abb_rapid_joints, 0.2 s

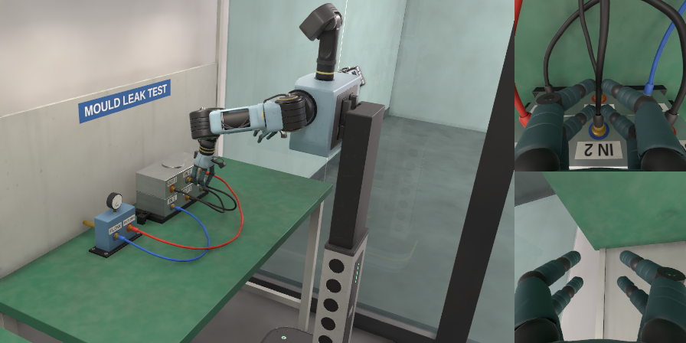R joints 90 91 -122 123 27 -49 -13, 453 -421 207, 60 -22 -77, 28 96 -5, 45, tips 19 -31 131, 19 31 131, -19 30 131, -19 -31 131. L joints 77 21 -106 86 70 -66 -20, 487 55 132, 15 0 -99, 3 100 0, 5, tips 19 8 132, 19 -12 132, -19 -13 131, -19 8 132. Torso joints 903. Base. Camera -482 1637 948, 39 -84 -38, -90 -44 7
T_ROB_R: MoveAbsJ [90.3,91.1,-121.6,123.3,26.8,-49.3,-12.8], vmax, fine, tool0;
T_ROB_R: g_MoveTo 45.1;
T_ROB_R: Set_thumb [18.7,-30.5,130.8];
T_ROB_R: Set_index [18.6,30.8,130.6];
T_ROB_R: Set_middle [-18.6,30.0,130.8];
T_ROB_R: Set_ring [-18.6,-30.5,130.7];
T_ROB_L: MoveAbsJ [76.9,20.8,-106.0,85.6,69.8,-65.8,-20.0], vmax, fine, tool0;
T_ROB_L: g_MoveTo 4.7;
T_ROB_L: Set_thumb [18.7,8.4,131.8];
T_ROB_L: Set_index [18.6,-12.4,131.9];
T_ROB_L: Set_middle [-18.6,-12.7,130.6];
T_ROB_L: Set_ring [-18.6,7.8,132.0];
Set_torso [903.1];
Set_base [0.0,0.0,0.0];

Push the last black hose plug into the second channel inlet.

T_ROB_R: MoveAbsJ [90.3,90.3,-121.6,122.6,27.2,-49.2,-12.7], vmax, fine, tool0;
T_ROB_R: Set_thumb [18.7,-30.6,130.7];
T_ROB_R: Set_index [18.6,31.1,130.6];
T_ROB_R: Set_middle [-18.6,29.9,130.9];
T_ROB_R: Set_ring [-18.6,-31.0,130.6];
T_ROB_L: MoveAbsJ [76.7,19.6,-105.3,81.5,70.6,-65.3,-22.6], vmax, fine, tool0;
T_ROB_L: g_MoveTo 0.0;
T_ROB_L: Set_thumb [18.7,-27.2,105.1];
T_ROB_L: Set_index [18.6,36.3,88.0];
T_ROB_L: Set_middle [-18.6,32.4,91.9];
T_ROB_L: Set_ring [-18.6,-37.0,88.4];
